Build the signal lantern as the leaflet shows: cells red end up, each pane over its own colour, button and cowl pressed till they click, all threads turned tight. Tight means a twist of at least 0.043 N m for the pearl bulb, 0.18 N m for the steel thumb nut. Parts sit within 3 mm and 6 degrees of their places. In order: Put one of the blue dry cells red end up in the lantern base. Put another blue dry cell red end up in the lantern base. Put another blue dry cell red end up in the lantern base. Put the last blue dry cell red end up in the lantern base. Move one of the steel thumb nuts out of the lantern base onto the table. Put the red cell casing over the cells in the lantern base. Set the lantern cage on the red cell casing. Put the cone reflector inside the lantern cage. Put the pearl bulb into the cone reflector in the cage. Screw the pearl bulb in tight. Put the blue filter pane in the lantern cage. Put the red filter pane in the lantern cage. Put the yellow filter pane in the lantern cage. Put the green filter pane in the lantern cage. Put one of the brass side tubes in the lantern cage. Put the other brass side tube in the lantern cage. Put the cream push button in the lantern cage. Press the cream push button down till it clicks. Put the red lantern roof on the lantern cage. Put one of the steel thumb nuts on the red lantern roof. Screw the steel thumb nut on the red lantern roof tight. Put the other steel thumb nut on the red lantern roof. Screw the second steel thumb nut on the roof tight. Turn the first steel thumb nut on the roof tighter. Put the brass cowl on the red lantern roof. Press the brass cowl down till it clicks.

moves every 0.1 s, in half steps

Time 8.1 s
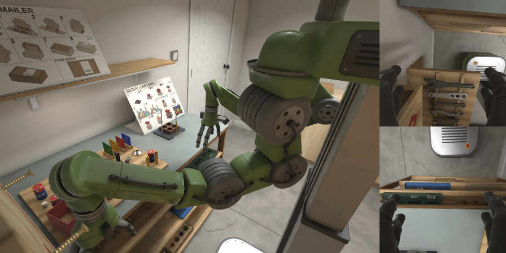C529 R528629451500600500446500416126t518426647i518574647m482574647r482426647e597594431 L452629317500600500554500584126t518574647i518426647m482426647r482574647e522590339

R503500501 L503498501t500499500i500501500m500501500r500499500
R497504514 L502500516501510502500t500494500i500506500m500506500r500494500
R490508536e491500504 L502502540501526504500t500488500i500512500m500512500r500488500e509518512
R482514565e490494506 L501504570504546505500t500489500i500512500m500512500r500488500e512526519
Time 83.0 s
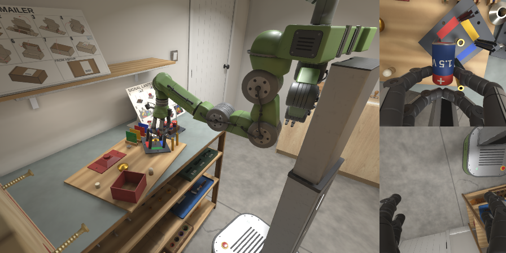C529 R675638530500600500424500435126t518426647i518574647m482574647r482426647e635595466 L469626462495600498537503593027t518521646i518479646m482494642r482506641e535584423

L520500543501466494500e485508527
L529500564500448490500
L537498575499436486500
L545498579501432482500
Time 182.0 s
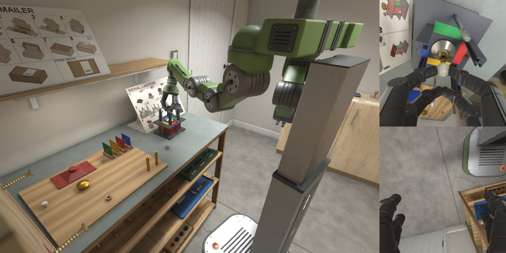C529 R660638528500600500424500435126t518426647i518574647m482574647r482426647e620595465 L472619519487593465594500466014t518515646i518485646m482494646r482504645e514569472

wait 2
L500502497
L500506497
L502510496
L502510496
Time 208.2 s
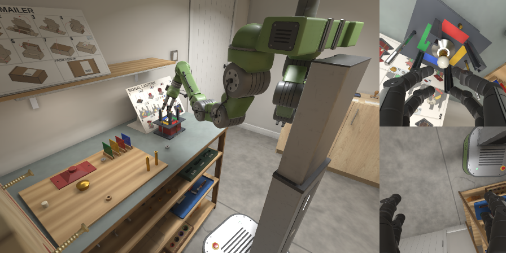C529 R660638528500600500424500435126t518426647i518574647m482574647r482426647e620596465 L469619522463593500499500400027t518521647i518478647m482479647r482521646e523592458

L501522494500462500500
L501522494500482500500
L501514494500494500500
hold
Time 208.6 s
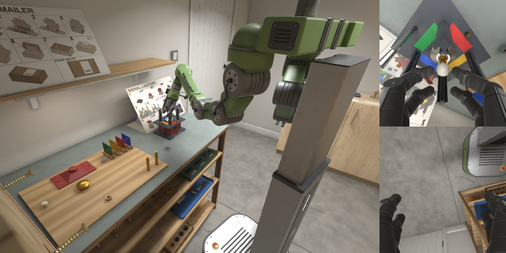C529 R660638528500600500424500435126t518426647i518574647m482574647r482426647e620596465 L470623522463593493518500402027t518521647i518479647m482479646r482521646e523592460

hold
Lt500497500i500503500m500503500r500498500
L502498499t500495500i500505500m500505500r500496500
L500498500501504502500t500495500i500506500r500496500
L500498500501510502500t500495500i500506500m500505500r500496500
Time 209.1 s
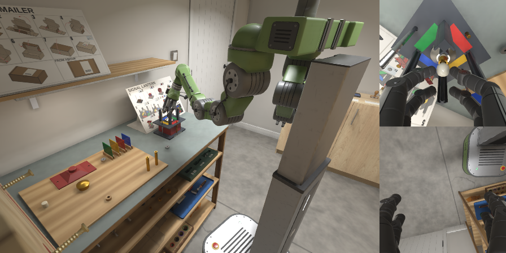C529 R660638528500600500424500435126t518426647i518574647m482574647r482426647e620596465 L470623522463593494517500401019t518517647i518482647m482482647r482518646e523592460

L502498499502524499500t500500499m500504500r500496500
L500500500502542499500t500496499i500505498m500504499r500496499
L500500503500570500500t500490496i500514494m500511495r500489495
L501500504500594500500t500484494i500522490m500518491r500482492
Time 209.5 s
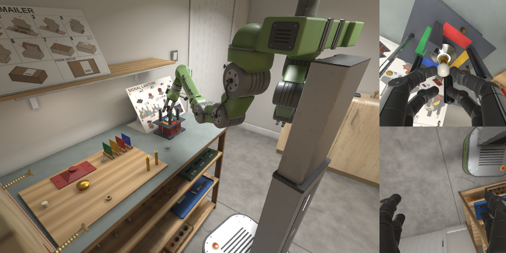C529 R660638528500600500424500435126t518426647i518574647m482574647r482426647e620596465 L470623523463593505487500401017t518517647i518484647m482488645r482513645e523596456

L504500505500606500500t500483493i500523489m500518491r500482492
L506498505500610500500t500483493i500524489m500513494
L506500505500610500500i500523489m500511495
L508500504501606502500t500484494i500522490m500510496r500490496
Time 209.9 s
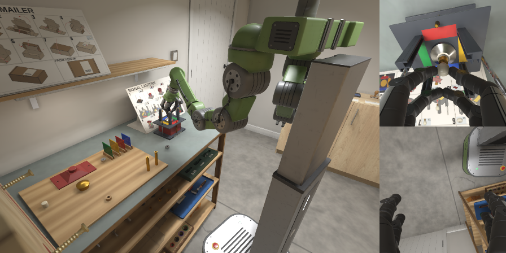C529 R660638528500600500424500435126t518426647i518574647m482574647r482426647e620596465 L471623525477593529422500437015t518515646i518485646m482495642r482506642e521599448

L507500502503588500500t500485494i500521491m500509496r500491496
L504500499500566500500t500486494i500520491m500508496r500492496
L503500498500536500500t500488495i500519492m500507497r500493497
L502500499i500518493m500506498r500495498
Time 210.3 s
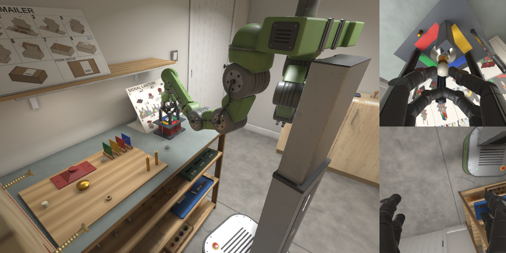C529 R660638528500600500424500435126t518426647i518574647m482574647r482426647e620596465 L473623526493593537402500481015t518515646i518485647m482494643r482506643e518598446

L500500497500502500500t500489496i500517493m500505498
Lt500490496r500496498
Li500516494m500504498
Lt500493497i500512496m500503499r500498499
Lt500497499i500504499m500501500r500499500
Lt500501500i500499500m500499500r500501500
Lt500501500i500499500m500499500
L499498498500498500500t500502500i500499500m500498500r500502500
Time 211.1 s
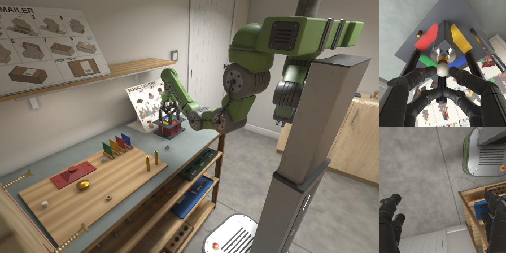C529 R660638528500600500424500435126t518426647i518574647m482574647r482426647e620596465 L473623526494593537402500482018t518517647i518482647m482493643r482508643e517598446

L499490498500496500500t500502500i500498500m500497500r500502500
L500480497501490502500t500505500i500495500m500492501r500507501
L499474498501474502500t500504500i500495499m500490502r500509502
L498474497500456500500i500498499m500490502r500509502
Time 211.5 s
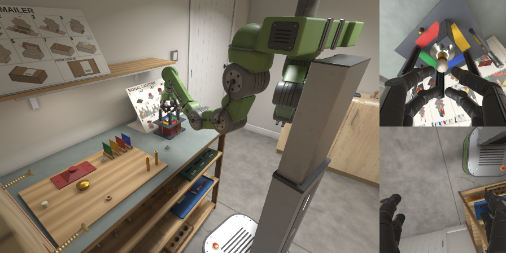C529 R659638528500600500424500435126t518426647i518574647m482574647r482426647e620596465 L472620526490593536404500473026t518521647i518479647m482487644r482513644e518598447

L496478495500430500500m500493502r500507502
L495486494500408500500r500505501
L495494494500396500500m500497501r500503501
L497498492500394500500
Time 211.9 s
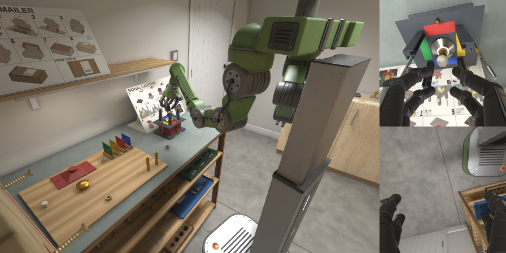C529 R660638528500600500424500435126t518426647i518574647m482574647r482426647e620596465 L470618524472593524435500424028t518522647i518478646m482480646r482520646e521597451

L497502490500394500500
L497506490500398500500
L498514491500414500500
L500518493500436500500
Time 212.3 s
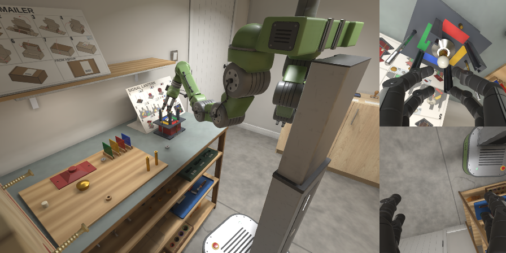C529 R660638528500600500424500435126t518426647i518574647m482574647r482426647e620596465 L469619522463593500500500400028t518522647i518478646m482479646r482521646e523593458

L500522493500462500500
L501520494500482500500
L502514496500494500500
Li500499501
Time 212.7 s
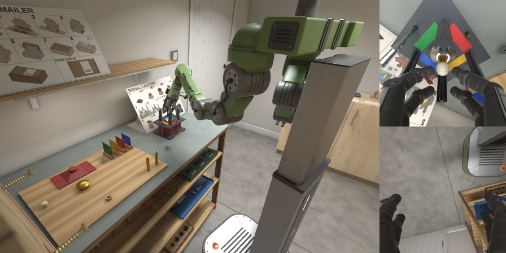C529 R660638528500600500424500435126t518426647i518574647m482574647r482426647e620596465 L470623522463593493518500402027t518522647i518479646m482479646r482521646e522592460

hold
hold
Lt500494500i500505500m500505500r500496500
L500498497500502500500i500506500
L502498499500506500500t500494500i500506500r500495500
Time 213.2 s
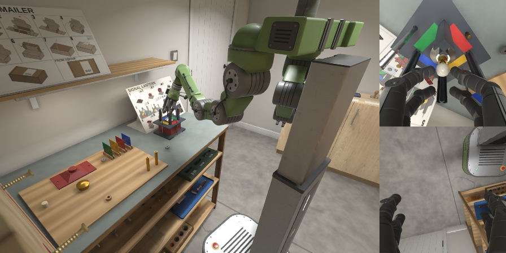C529 R660638528500600500424500435126t518426647i518574647m482574647r482426647e620596465 L470623522463593493518500402021t518518647i518481647m482482646r482519646e523592460

L500498500500510500500t500496500i500505500m500505500r500495500
L500498500500522500500t500496499i500505498m500503499r500497499
L500500500500540500500t500490496i500514495m500511496r500489496
L500500503500570500500t500485493i500521490m500518492r500483492
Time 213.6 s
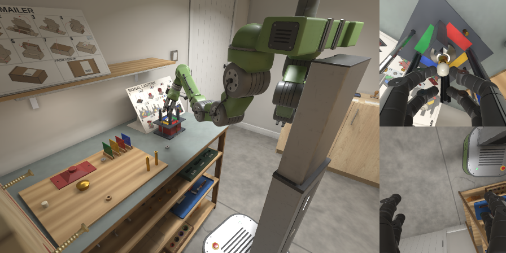C529 R660638528500600500424500435126t518426647i518574647m482574647r482426647e620596465 L470623522463593499502500400017t518516647i518483647m482487645r482513645e523594458

L502500506500594500500
L504498505503608500500t500485494r500490496
L506498505502610499500i500519492m500507497r500492497
L506500505500610500500r500493497
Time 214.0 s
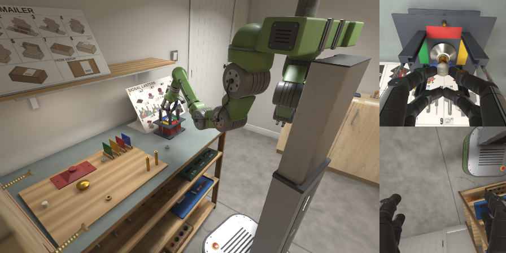C529 R660638528500600500424500435126t518426647i518574647m482574647r482426647e620596465 L470623525472593524436500424015t518515647i518484646m482494643r482506643e522600450

L508500504500606500500t500487495i500518493
L507498502501588502500i500517493m500506497r500494497
L506500501501566502500t500489495i500517493m500505498r500495498
L503498498501536502500t500489496i500516494m500504499r500496499
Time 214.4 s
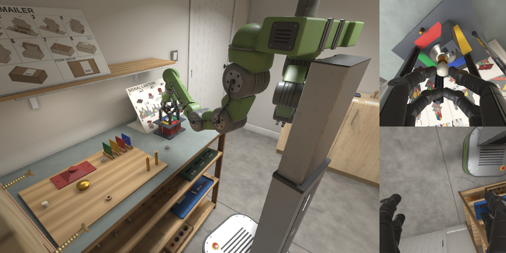C529 R659638528500600500424500435126t518426647i518574647m482574647r482426647e620596465 L472623526491593536403500476015t519515647i518484647m482494643r482506643e518599447

L502498499500514500500t500490496i500515494m500503499r500497499
hold
L500498497t500491497i500514495m500502499r500498499
Lt500493497i500510496r500499499
Lt500498499i500504499m500501500r500499500
Lt500501500i500499500m500499500r500501500
Lt500501500i500499500
